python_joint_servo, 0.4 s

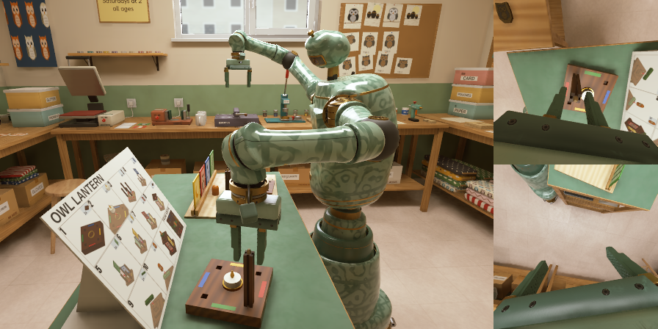R joints 153 45 -122 78 -106 132 -146, 504 -341 396, 1 2 -100, 82 57 2, 110. L joints 97 95 -83 70 -127 112 21, 341 704 141, 0 0 -100, 99 -13 0, 34. Torso joints 257. Base. Camera 289 1186 481, 11 -94 -31, -99 -11 0
right.servo_j([2.677, 0.791, -2.128, 1.362, -1.841, 2.300, -2.550])
right.gripper.move(0.110)
left.servo_j([1.684, 1.658, -1.452, 1.218, -2.217, 1.960, 0.360])
left.gripper.move(0.034)
torso.move(0.257)
base.move(0.000, 0.000, 0.000)

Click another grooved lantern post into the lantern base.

right.servo_j([2.677, 0.791, -2.128, 1.361, -1.841, 2.300, -2.551])
left.servo_j([1.692, 1.680, -1.347, 1.440, -2.314, 2.125, 0.494])
